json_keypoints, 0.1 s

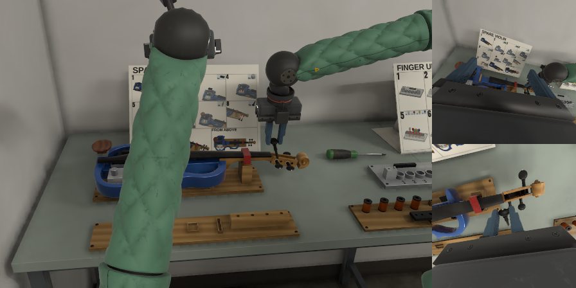R 843 10 998, 12 -5 -99, -38 -93 0, 22. L 806 291 1283, 85 -39 -36, -40 -92 6, 110. Base. Camera 76 621 1503, 77 -43 -47, -48 -88 1
{"right": {"points": [828.6, 15.2, 1116.6, 850.8, 29.1, 997.6, 834.8, -10.0, 997.5]}, "left": {"points": [704.0, 338.2, 1325.6, 779.8, 231.7, 1286.6, 831.5, 350.7, 1278.6]}, "base": [0.0, 0.0, 0.000]}

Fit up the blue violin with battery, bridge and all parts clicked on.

{"right": {"points": [888.2, -22.8, 1115.1, 888.3, -12.0, 995.1, 880.7, -30.7, 995.1]}, "left": {"points": [703.9, 337.9, 1325.6, 779.7, 231.4, 1286.6, 831.5, 350.4, 1278.7]}}
